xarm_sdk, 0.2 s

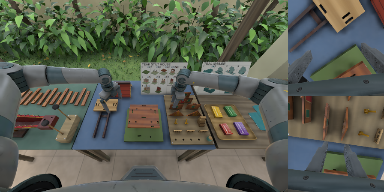R 586 -220 915, 0 0 -100, -100 0 0, 41. L 578 215 923, 0 0 -100, 87 -49 0, 128. Base. Head 0 50. Camera 134 0 1550, 64 0 -77, 0 -100 0
right.set_servo_cartesian([586.1, -219.7, 915.3, -179.9, 0.1, -90.1])
right.set_gripper_position(274)
left.set_servo_cartesian([578.0, 214.8, 923.4, 179.9, 0.2, 60.8])
left.set_gripper_position(850)
base.move(0.0, 0.0, 0.0)
head.move(0.0, 50.0)

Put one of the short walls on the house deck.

right.set_servo_cartesian([611.1, -251.8, 906.3, -179.7, 0.0, -90.1])
right.set_gripper_position(209)
left.set_servo_cartesian([602.0, 247.7, 925.4, 179.5, 0.0, 48.8])
